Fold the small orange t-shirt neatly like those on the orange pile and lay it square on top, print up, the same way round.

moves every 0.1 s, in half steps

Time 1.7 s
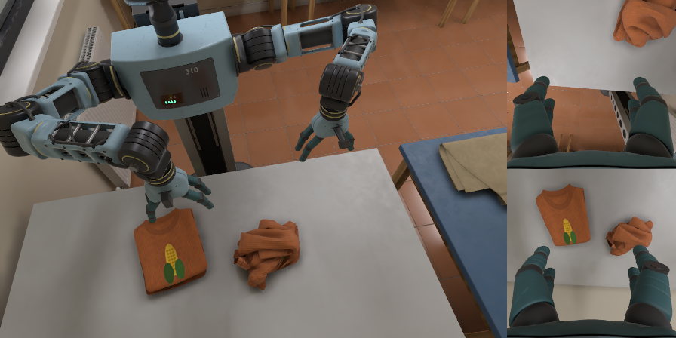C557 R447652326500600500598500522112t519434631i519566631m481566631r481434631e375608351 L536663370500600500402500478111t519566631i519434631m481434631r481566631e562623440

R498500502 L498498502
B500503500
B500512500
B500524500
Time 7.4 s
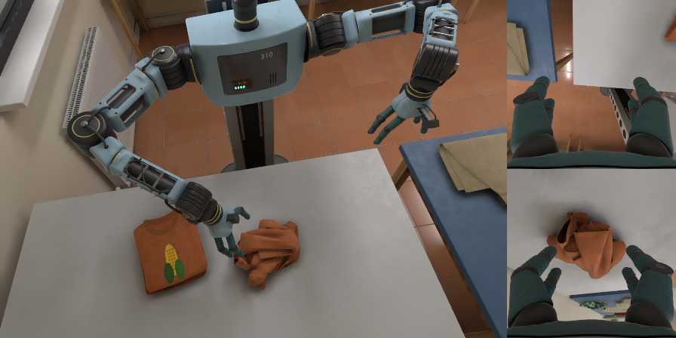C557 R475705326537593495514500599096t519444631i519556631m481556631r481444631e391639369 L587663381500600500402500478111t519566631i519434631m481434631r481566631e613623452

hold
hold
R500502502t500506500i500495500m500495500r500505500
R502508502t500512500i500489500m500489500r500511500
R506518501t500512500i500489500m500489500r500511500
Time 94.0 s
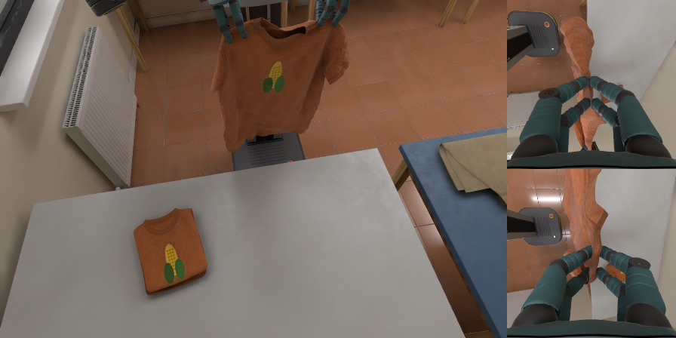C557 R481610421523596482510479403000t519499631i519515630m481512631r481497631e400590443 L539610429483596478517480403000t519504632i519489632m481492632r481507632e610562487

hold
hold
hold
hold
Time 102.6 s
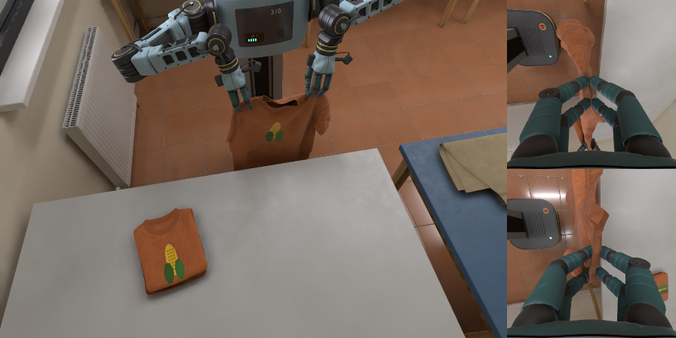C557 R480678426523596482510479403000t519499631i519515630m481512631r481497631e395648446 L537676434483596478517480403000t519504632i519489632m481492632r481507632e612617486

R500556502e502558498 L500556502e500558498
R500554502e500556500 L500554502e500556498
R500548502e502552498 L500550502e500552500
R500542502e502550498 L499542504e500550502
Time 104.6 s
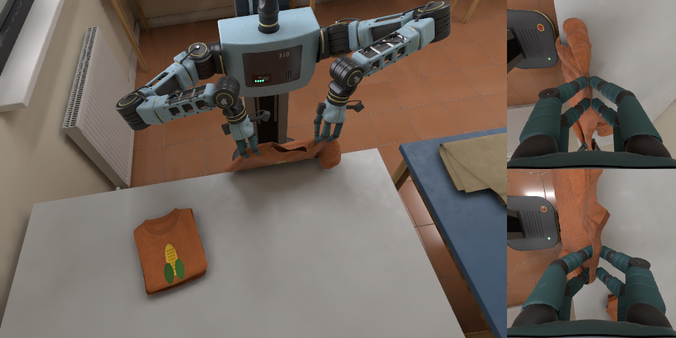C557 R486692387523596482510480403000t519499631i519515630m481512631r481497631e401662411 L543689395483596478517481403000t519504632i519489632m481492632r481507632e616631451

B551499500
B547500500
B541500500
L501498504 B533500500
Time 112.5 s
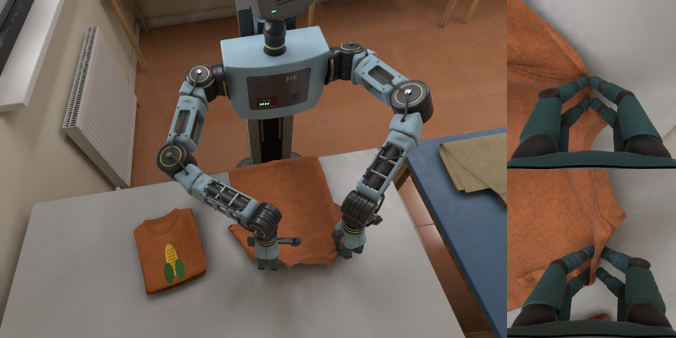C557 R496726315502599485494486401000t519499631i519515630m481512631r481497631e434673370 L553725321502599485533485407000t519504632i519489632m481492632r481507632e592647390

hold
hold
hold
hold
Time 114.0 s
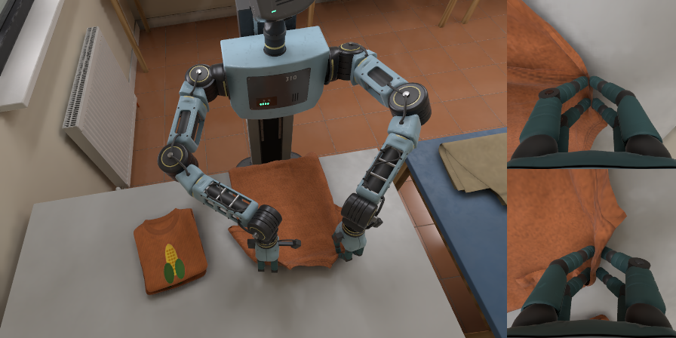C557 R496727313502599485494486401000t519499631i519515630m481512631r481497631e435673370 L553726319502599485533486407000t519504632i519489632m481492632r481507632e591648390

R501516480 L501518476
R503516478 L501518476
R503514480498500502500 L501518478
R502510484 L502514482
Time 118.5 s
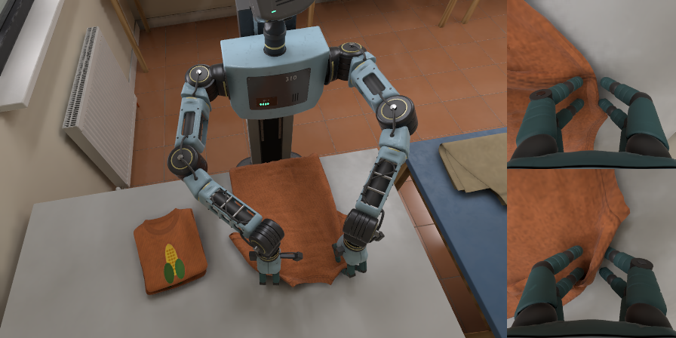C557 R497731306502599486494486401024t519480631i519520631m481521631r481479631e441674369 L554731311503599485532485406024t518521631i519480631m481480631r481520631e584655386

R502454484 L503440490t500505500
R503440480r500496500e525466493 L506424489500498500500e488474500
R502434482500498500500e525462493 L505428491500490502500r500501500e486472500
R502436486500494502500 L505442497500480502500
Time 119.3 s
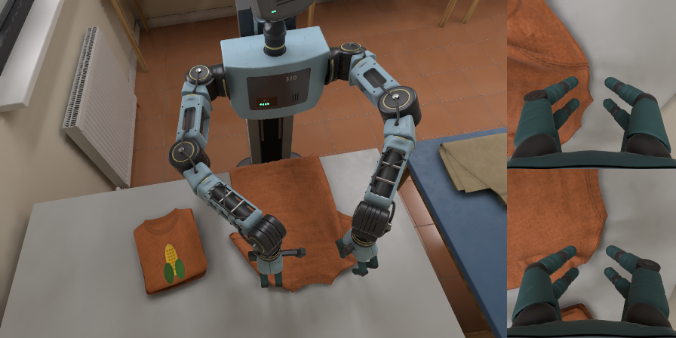C557 R497715303503599487505487401040t519472631i519528631m481528631r481472631e444666367 L556715310503599486550487414035t518526631i519474631m481474631r481526631e584648388

R500470542506466503500 L513482520499456506500
R503472551506466503500 L515484522501456506500
R502472559505466505500 L516486527501456506500e519482511
R503474565505466505500 L518488529501456506500
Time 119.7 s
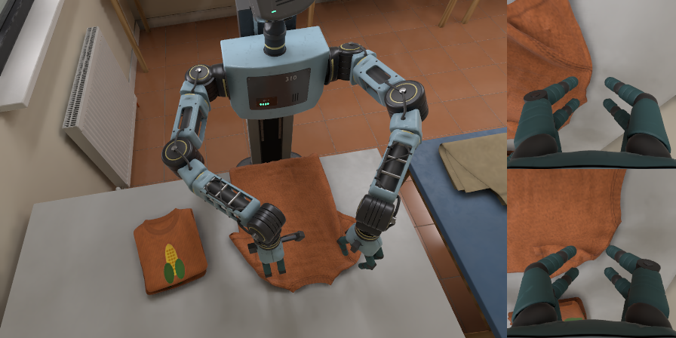C557 R498711310503599490524490403040t519472631i519528631m481528631r481472631e440665368 L558713313503599487570489429035t518526631i519474631m481474631r481526631e588645390

R502476571505466505500 L518490531501456506500
R504480575506466503500 L518490531501456506500
R503482579506466503500e469492506 L518492531501456506500
R503484579506466503500e475494505 L518492531501456506500
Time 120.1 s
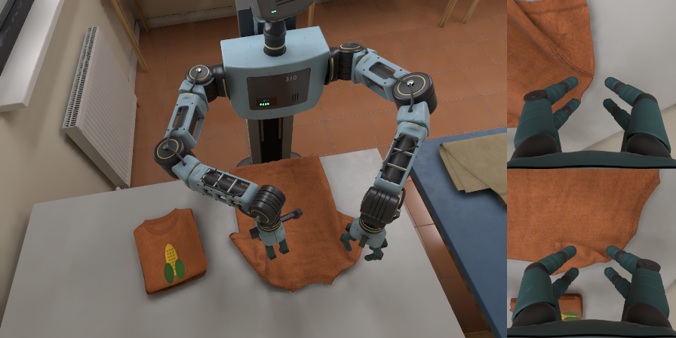C557 R498707322503600493542492409040t519472631i519528631m481528631r481472631e434664369 L561711317502599488585492449035t518526631i519474631m481474631r481526631e593642392

R505486581508466503500e475496507 L518494531503456506500
R505488581508466503500 L516494531501456506500
R505490581507466505500 L514496528501456506500
R505492579505464505500 L512496528501456506500
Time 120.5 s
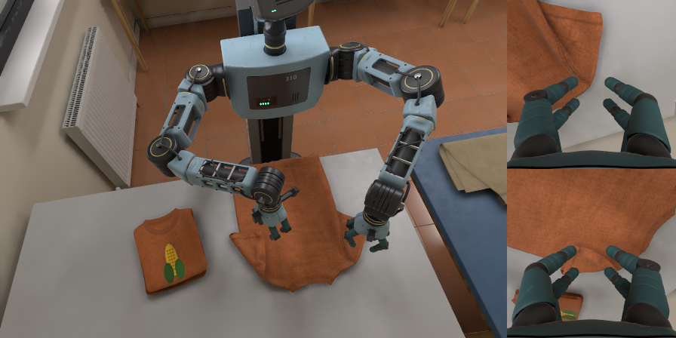C557 R499705334502600496558496419040t519472631i519528631m481528631r481472631e430664370 L564711322502599489596495471035t518526631i519474631m481474631r481526631e597639395

R508494576506464503500 L511498526503456505500
R508496572506466503500 L509498525503456505500
R509496568506466503500 L509500523504456503500
R509498564504466503500 L507500523502456502500
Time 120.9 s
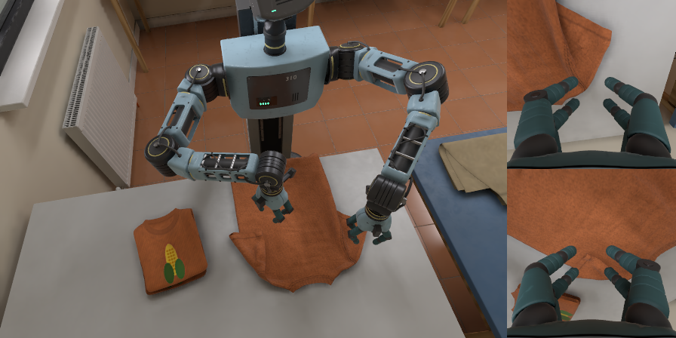C557 R500704346500600499573499432040t519472631i519528631m481528631r481472631e429664370 L565711326502600491600498495035t518526631i519474631m481474631r481526631e600638397

R510498562502466502500 L507500523502456502500
R510500562502466500500 L507500523504456503500
R510500562502466500500 L507500523504454503500
R511500562502464500500 L507502523504454503500
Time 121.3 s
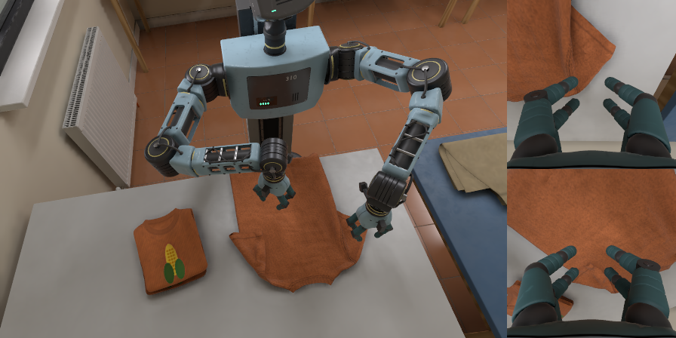C557 R502704356500600499585500447040t519472631i519528631m481528631r481472631e428665370 L567711329502600493598499520035t518526631i519474631m481474631r481526631e601637399

R514500560502464500500 L507502523504456503500
R514500560500466500500e508496497 L507502523503456505500e513508506
R516498561500466500500e510494497 L505504523501456504500e517516506
R516498561500466500500e513484496 L505504523502456502500
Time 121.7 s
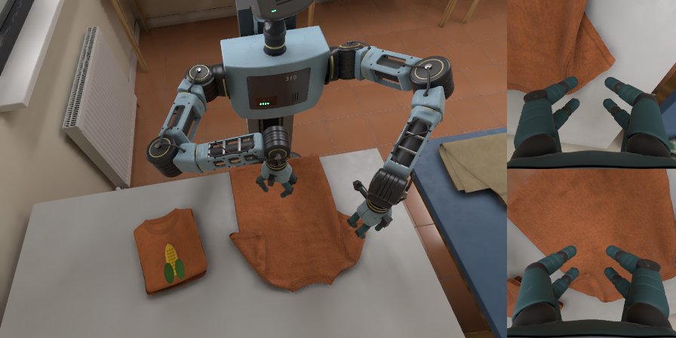C557 R504704364500600499592500462040t519472631i519528631m481528631r481472631e429665370 L568711332502600495591500541035t518526631i519474631m481474631r481526631e604637400

R516498561502464500500e513478496 L505506523502456502500
R516498559502466500500e515478494 L505506521504456503500
R516500559502466500500 L503506523504456503500
R516500559500466500500 L503508523504456503500
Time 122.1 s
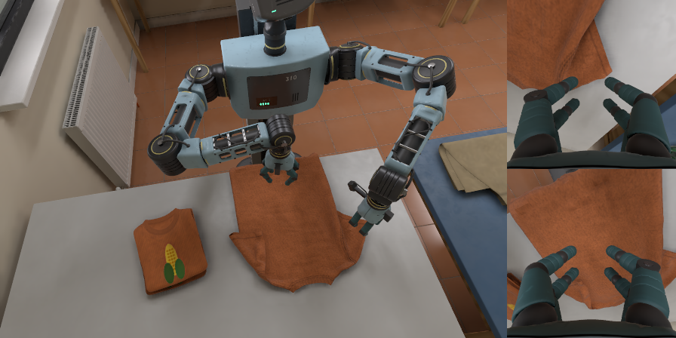C557 R507704374500600500599500483040t519472631i519528631m481528631r481472631e432662369 L569713336502600497576501564035t518526631i519474631m481474631r481526631e606638402

R518500559500464500500 L503508523504456503500
R520500559500466500500 L501510522504456503500
R519500555502468500500 L501510520502458502500e516516504
R517500549502472500500 L499510518502462502500
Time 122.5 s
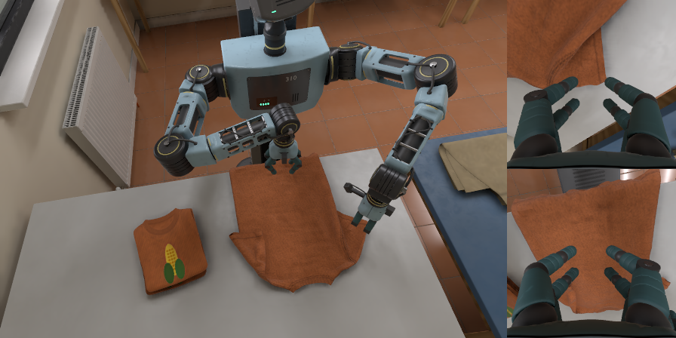C557 R510704384499600499600501502040t519472631i519528631m481528631r481472631e437661368 L569714339501600499558500581035t518526631i519474631m481474631r481526631e607638403

R513500540502476498500 L500508516502470502500
R510500532500482498500 L500506512502478502500
hold
hold
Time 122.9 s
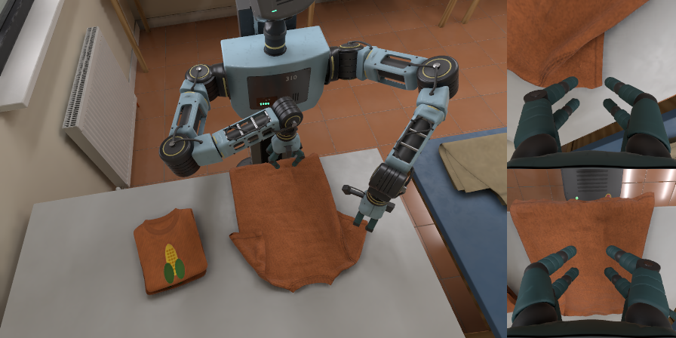C557 R512704389500600500599500513040t519472631i519528631m481528631r481472631e440661368 L569715341500600500546500589035t518526631i519474631m481474631r481526631e609640404

R499498504500498500500 L497498504500498500500
L498498502
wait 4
R498500502
hold
hold
L498504502
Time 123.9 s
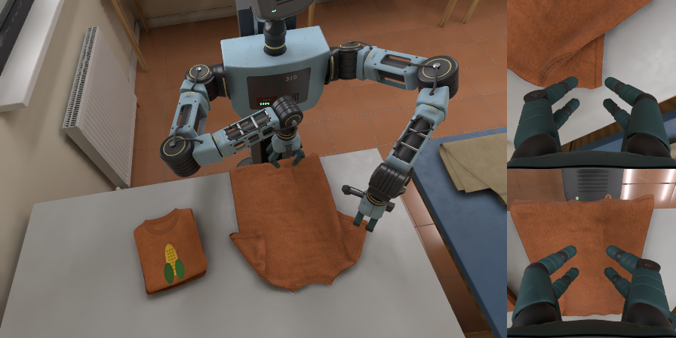C557 R512704389500600500599500514040t519472631i519528631m481528631r481472631e440661368 L569715341500600500546500589035t518526631i519474631m481474631r481526631e609640404

L498510502
L496518499
L496524499500498500500
L494530499
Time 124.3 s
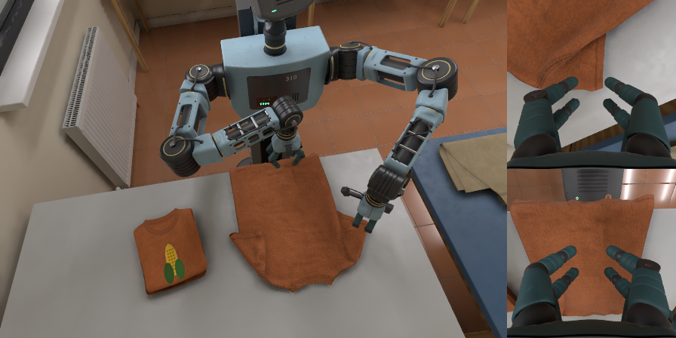C557 R512704389500600500599500514040t519472631i519528631m481528631r481472631e440661368 L569717341500600500546500589035t518526631i519474631m481474631r481526631e609641403

L494536499
L494540499
L494540499500498500500
L496542499
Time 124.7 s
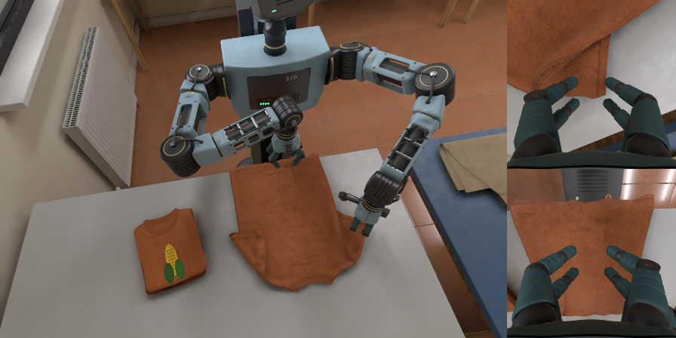C557 R512704389500600500599500514040t519472631i519528631m481528631r481472631e440661368 L568724340500600500545500589035t518526631i519474631m481474631r481526631e608644401

L498540502
L500540502e491514489
L500534502
L500528502
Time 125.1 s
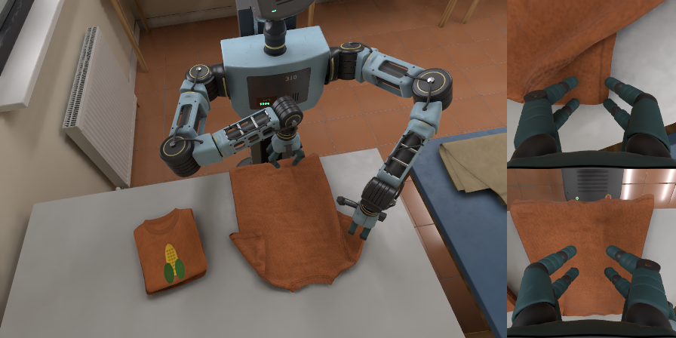C557 R512704389500600500599500514040t519472631i519528631m481528631r481472631e440661368 L568731340500600500544500590035t518526631i519474631m481474631r481526631e607646400

L498520502e499514496
Le499512496
hold
hold
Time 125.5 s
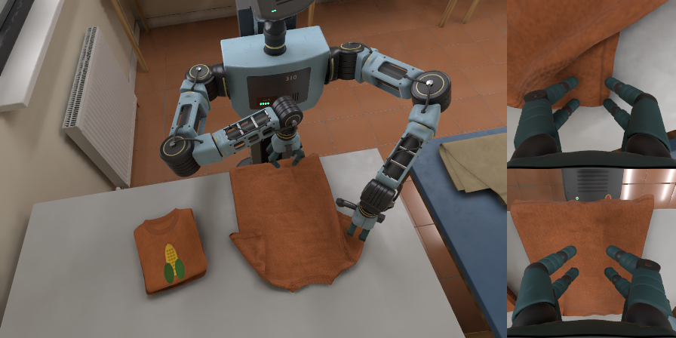C557 R512704389500600500599500514040t519472631i519528631m481528631r481472631e440661368 L568733340500600500544500590035t518526631i519474631m481474631r481526631e607648399

hold
L498504502t500496500i500505500m500504500r500495500
L498506502498500498500
Lt500496500
Lt500496500i500505500m500504500r500495500
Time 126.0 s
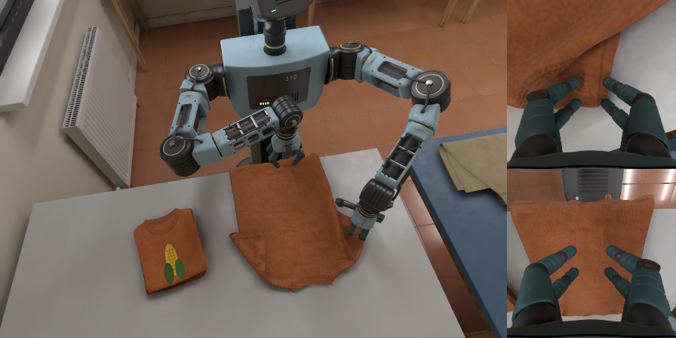C557 R512704389500600500599500514040t519472631i519528631m481528631r481472631e440662368 L568733340500600500544500590029t518523631i519477631m481477631r481522631e607648399

Lt500496500m500504500
Lt500496500i500505500r500495500
Lt500496500m500504500r500496500
Lt500496500i500504500m500504500r500496500
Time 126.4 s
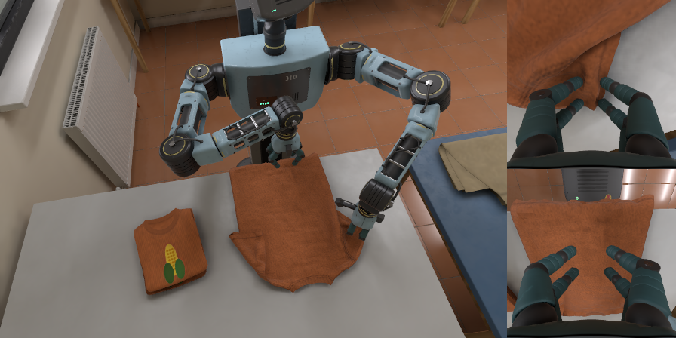C557 R512704389500600500599500514040t519472631i519528631m481528631r481472631e440662368 L568733340500600500544500590020t518518631i519481631m481482631r481517631e607648399

Lt500496500i500504500r500496500
Lt500496500i500504500m500504500r500496500
Li500504500m500504500r500496500
Lt500496500i500504500r500496500
Lt500502500i500499500m500504500r500496500
Lm500504500r500496500
Lm500504500r500501500
Lt500502501m500504500
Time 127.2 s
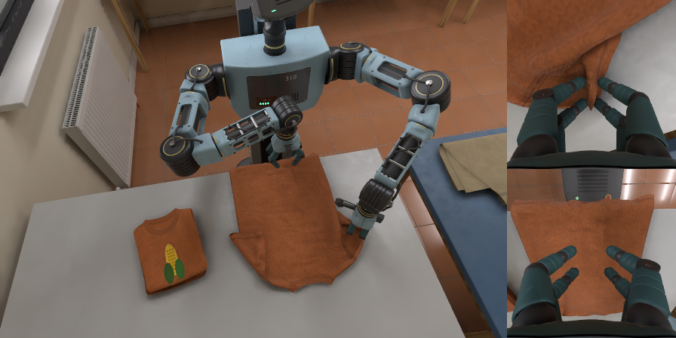C557 R512704389500600500599500514040t519472631i519528631m481528631r481472631e440662368 L568733340501600499544501590015t518516630i519485630m481487631r481512631e607648399

Lt500502501m500505500
hold
L501506504502498500500t500497499i500505499m500506498r500494498
Lt500486494i500521491m500520489r500478489
Lt500477488i500533480m500532478r500466478
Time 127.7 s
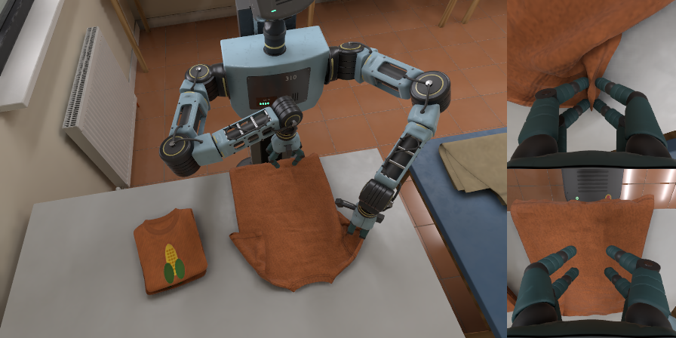C557 R512704389500600500599500514040t519472631i519528631m481528631r481472631e440662368 L568733340500600500544500590001t518510628i519493628m481492630r481509629e607648399

Lt500477487i500533477m500535473r500464474
Lt500480489i500530479m500535474
Lr500465475
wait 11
R504502503 L504500501500504500500
R509504505 L506494499500508500500
R519508509 L513488496502512500500
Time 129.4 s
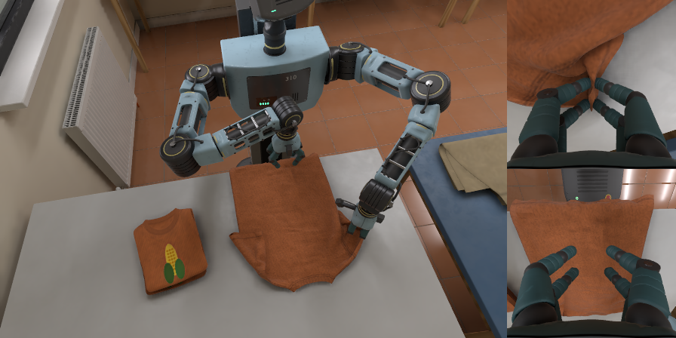C557 R512705389500600500599500514040t519472631i519528631m481528631r481472631e440662368 L568733340501600499545500589000t518510628i519493627m481492630r481508629e607648399

R526512514 L515480494502516502500
R532514517 L519478491502520502500
R538516519 L522482489500524500500
R540518520 L524488487500528500500
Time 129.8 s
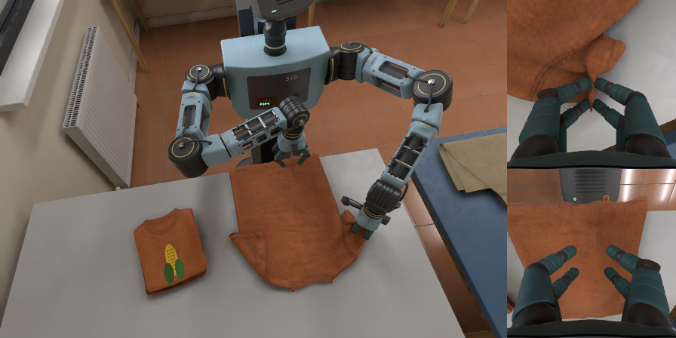C557 R516706391500600500599500514040t519472631i519528631m481528631r481472631e446662367 L571731339500600500552500585000t518510628i519493627m481492630r481508629e608648400

R542518520 L524494487500528500500
R542518520 L522498487500528500500
R541518522 L522498485500528500500
R541518522 L520500485500528498500
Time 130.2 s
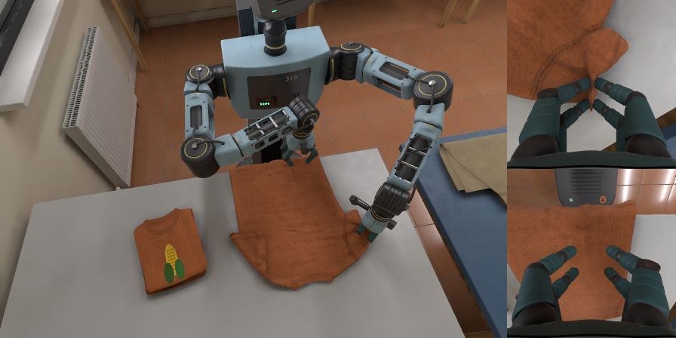C557 R524710394500600500599500514040t519472631i519528631m481528631r481472631e454663367 L575730336500600501566500575000t519510628i519493627m481492630r481508629e608649400

R541518522 L520500485498528498500
R542518520 L520500485498528500500
R542518520 L520502485498528500500
R538518519 L518502484500526500500
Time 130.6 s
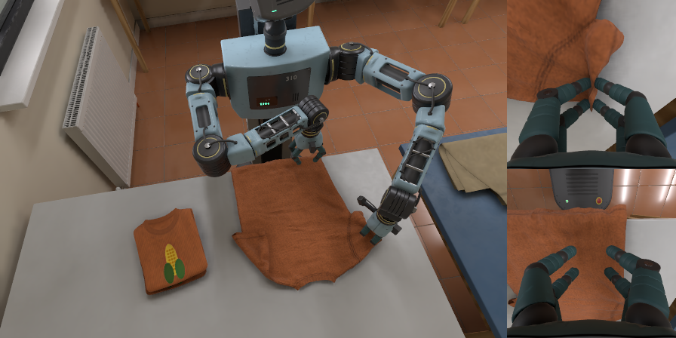C557 R531713397499600500599501514040t519472631i519528631m481528631r481472631e461665368 L579730333500600500577500564000t519510628i519493627m481492630r481508629e608651400

R534516519 L516502486500524500500
R526512516 L512502490500520500500
R519508511 L507502493500514500500
R511504508
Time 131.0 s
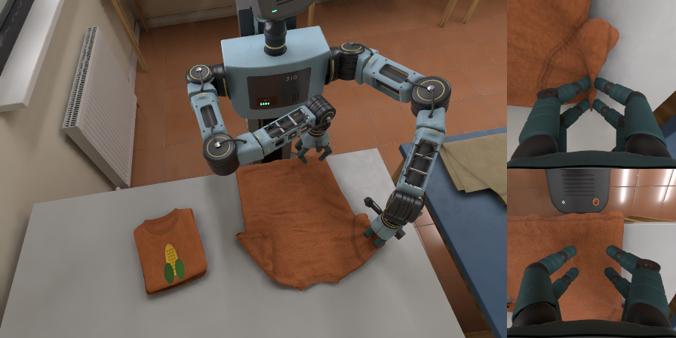C557 R536715400500600500599500514040t519472631i519528631m481528631r481472631e467666370 L581731331500600500584500554000t519509628i519493627m481492630r481508629e608652399

hold
L500498500
hold
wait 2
R506502503t500503499i500496499m500495499r500504499
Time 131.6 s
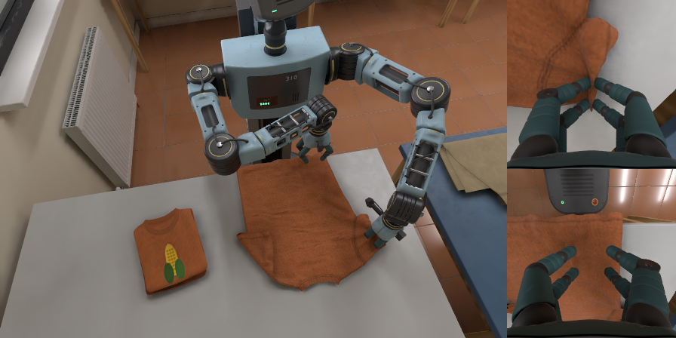C557 R537715400500600500599500514040t519472631i519528631m481528631r481472631e467666370 L581731331500600500585500553000t519509628i519493627m481492630r481508629e608652399

R514504504t500511497i500484495m500483495r500517495
R523510505500498500500t500504500i500494499m500494499r500506499
R531514508t500511497i500483495m500483495r500517495
R539518511500496500500t500497501i500505502m500506502r500494502
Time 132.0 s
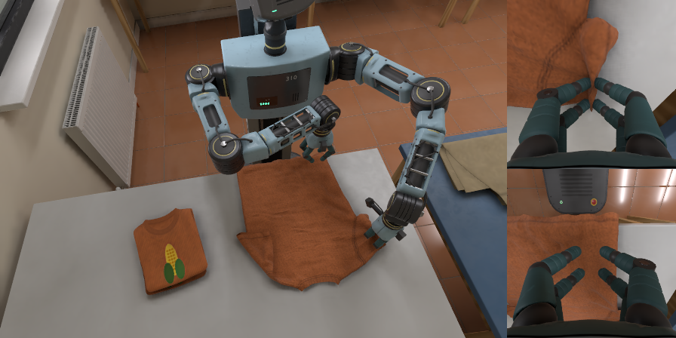C557 R540717401500600500599500515022t519480630i519517629m481517629r481483629e471666371 L581731331500600500585500553000t519509628i519493627m481492630r481508629e608652399

R541522512t500496501
R541526512500496498500t500494502
R535530509500496498500
R529534508500496498500
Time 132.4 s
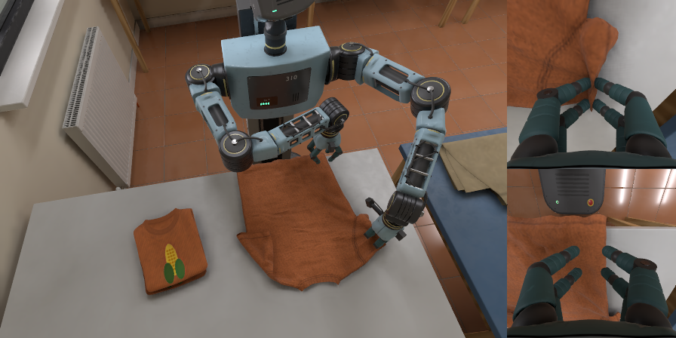C557 R547721402499600500599500517030t519476631i519523631m481523631r481477631e477668374 L581731331500600500585500553000t519509628i519493627m481492630r481508629e608652399

R521536507500496498500
R515538506m500501500
R508538503
R504538503500498500500
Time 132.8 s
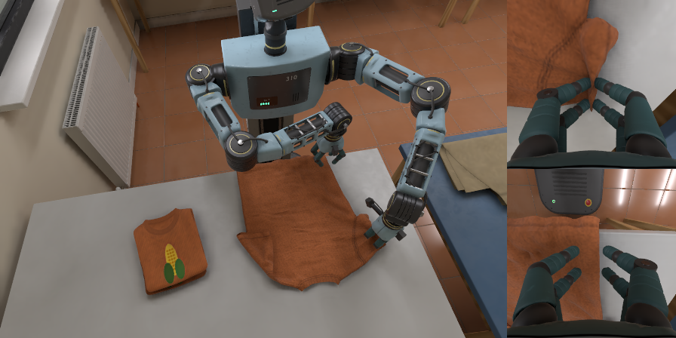C557 R550727403500600501598500518031t519476631i519523631m481524631r481476631e479671375 L581731331500600500585500553000t519509628i519493627m481492630r481508629e608652399

R502536502e502506502
R500532502e502506502
R498524502
R498514502
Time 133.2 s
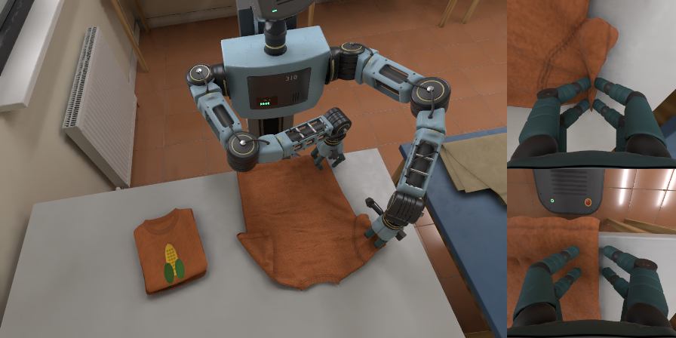C557 R551733403500600500598500519031t519476631i519523631m481524631r481476631e480672376 L581731331500600500585500553000t519509628i519493627m481492630r481508629e608652399

hold
hold
R496504501t500504500i500496500m500496500r500504500
Rm500495500
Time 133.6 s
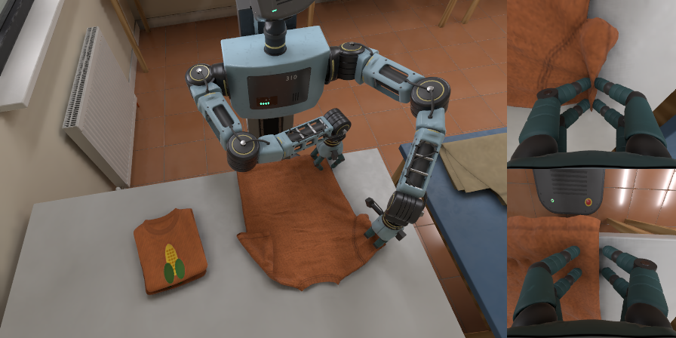C557 R551733403499600500598501519028t519477631i519522631m481522631r481478631e480672376 L581731331500600500585500553000t519509628i519493627m481492630r481508629e608652399

R494502501t500504500
R494502501t500504500i500496500m500495500r500504500
Rt500504500i500496500m500495500 L500498502500502500500
R494502501t500504500i500496500r500503500
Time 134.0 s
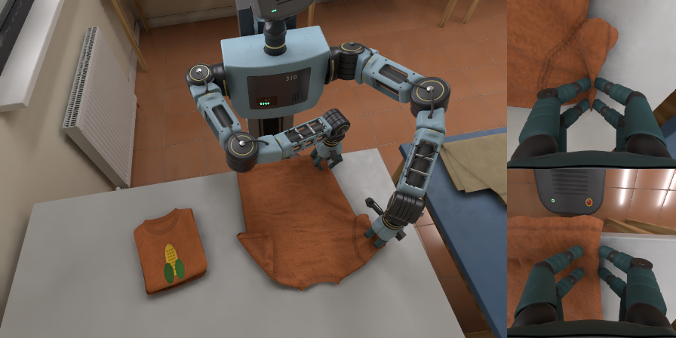C557 R550733403499600500598501519020t519482631i519517631m481517631r481481630e479672375 L581731331500600500585500553000t519509628i519493627m481492630r481508629e608652399

Rt500504500i500496500m500495500r500503500
R494502501t500504500i500496500m500495500r500503500
R494502501t500504500i500496500r500503500
R494502501t500504500i500496500m500495500r500498501
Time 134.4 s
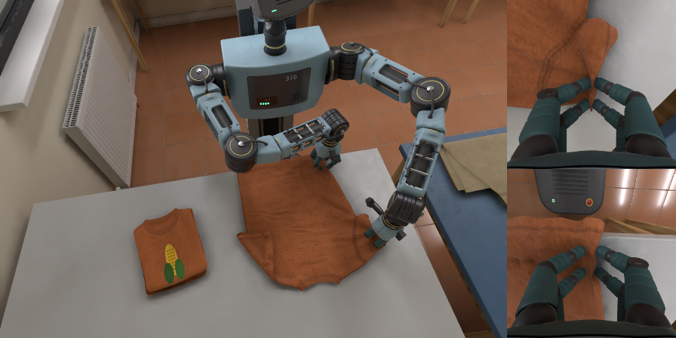C557 R549733403499600500598501519011t519485631i519513631m481512631r481484630e479672375 L581731331500600500585500553000t519509628i519493627m481492630r481508629e608652399

R494502501t500504500i500496500m500495500
R494502501t500504500i500496500
R494502501t500498500i500496500m500495500
R494502501i500496500m500495500
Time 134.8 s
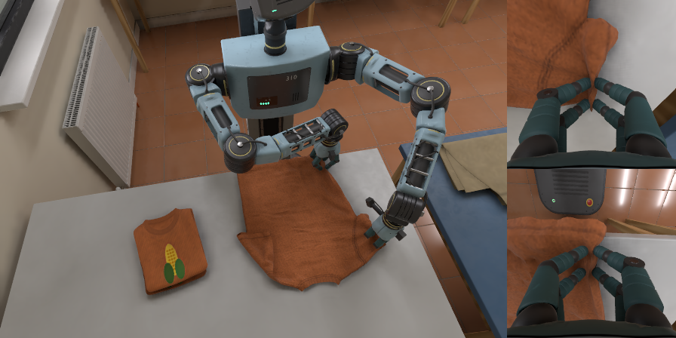C557 R549733403500600501598500519006t519487631i519510631m481507631r481484630e478672375 L582731331500600500585500553000t519509628i519493627m481492630r481508629e608652399

R492502501i500495500m500495500
Ri500501500m500495500
Ri500499499m500498499r500500501
Rt500510496i500484492m500484491r500516494
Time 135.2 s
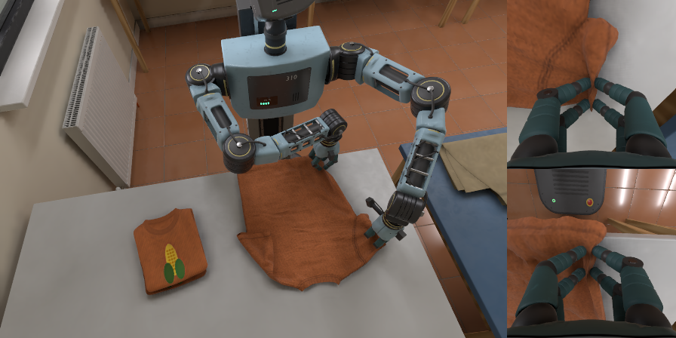C557 R548733403500600500598500519006t519486630i519508631m481504631r481484631e477672374 L581731331500600500585500553000t519509628i519493627m481492630r481508629e608652399

Rt500520490i500470481m500471479r500530484
Rt500525486i500464473m500464470r500537476
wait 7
R498500502500500498500 L498494502500502498500
R498498502501500494500 L496488501498504498500
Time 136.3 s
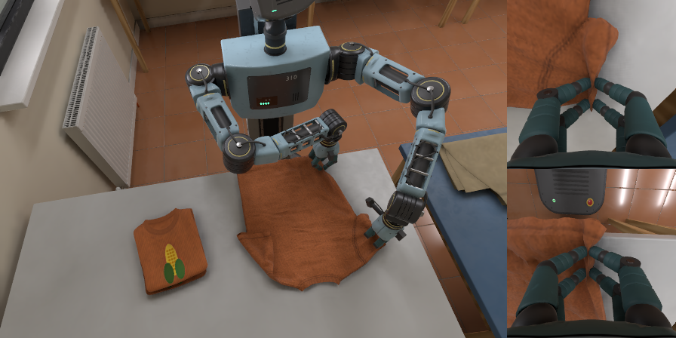C557 R548733403500600500598500519000t519488629i519504629m481502630r481486630e477672374 L581731331500600501585500552000t519509628i519493627m481492630r481508629e608652399

R498494502501500492500 L494478501499508496500
R496490501502500488500 L492470499499512496500
R494488501502500486500 L484462498499516496500
R490486501502500484500 L478458499501518494500e483478492
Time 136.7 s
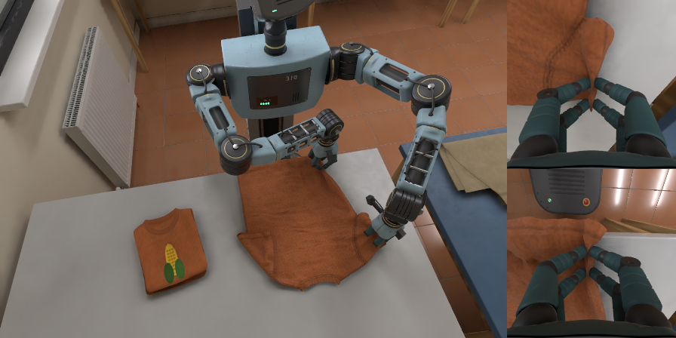C557 R548732403504600501598496519000t519488629i519504629m481502630r481486630e474672373 L581728330502600500587499549000t519509628i519493627m481492630r481508629e607651399

R488486500502500484500 L468456498501518494500e479476491
R488486500502500484500 L462456497499518494500e476476486
R486486498502502484500 L454460494499518494500
R486488498502502482500 L450462493499520494500
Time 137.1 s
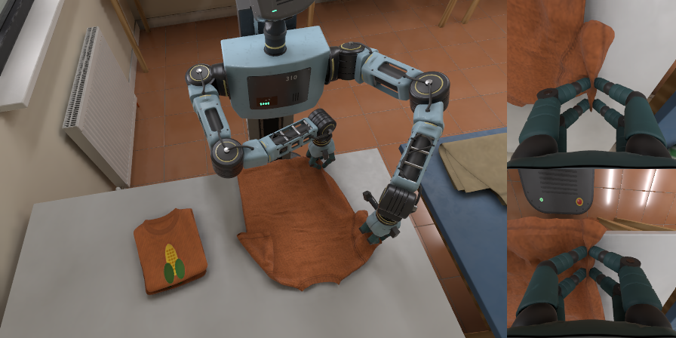C557 R546730402514599502597486518000t519488629i519504629m481503630r481486630e468673371 L575720329505600499592496539000t519509628i519493627m481492630r481508629e604646397

R484490498502502482500 L442468494499520494500
R482490499502500482500 L436470493499520494500
R480492499502500484500 L432474493499518494500
R480492499502500484500 L430478492499518494500
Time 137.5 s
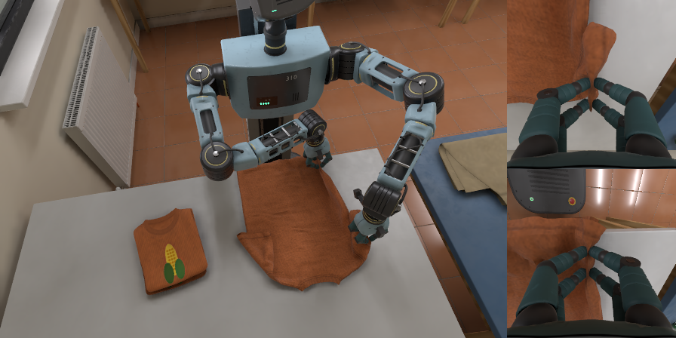C557 R544728402523597503596476518000t519488629i519504629m481503630r481486630e461674370 L566715328508600498596493528000t519509628i519493627m481492630r481508629e599645394

R480494499502500484500 L426484492499520494500e445494474
R480496497502500482500 L424490491499520494500e441494476
R480496499504500482500 L422494491499520494500
R478496499502500482500 L422500491499520494500
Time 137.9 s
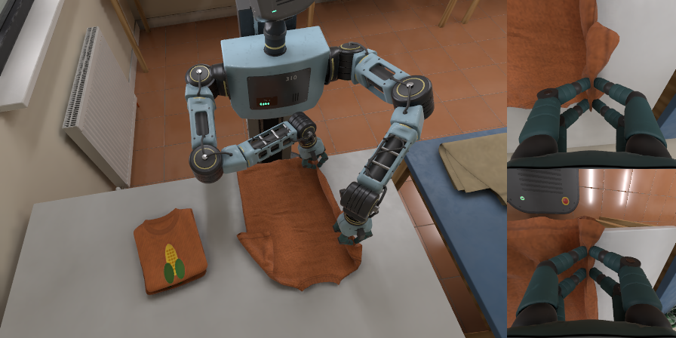C557 R541728401532595505593467517000t519488629i519504629m481503630r481486630e453676369 L555713326512599496598489518000t519509628i519493627m481492630r481508629e590643391

R478498499502502482500 L424504491499520494500
R480500499502502484500 L426510492499520494500
R482502499502500484500 L430514492499518494500
R482502499502500484500 L432520493499518494500
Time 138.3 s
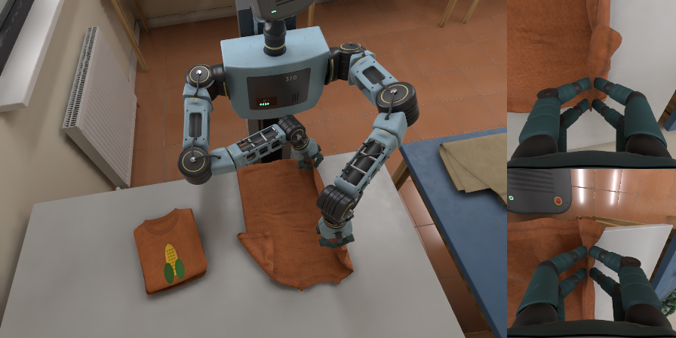C557 R538727401541591506590459516000t519488629i519504629m481503631r481487629e445678369 L543715324515599495599485508000t519509628i519493627m481492630r481508629e580645387

R482504499502500482500 L436524493497518494500
R484506498502500482500 L440528494497520494500
R486506500502500482500 L448532495497520494500e445518490
R488506500502500482500 L454534494499520494500
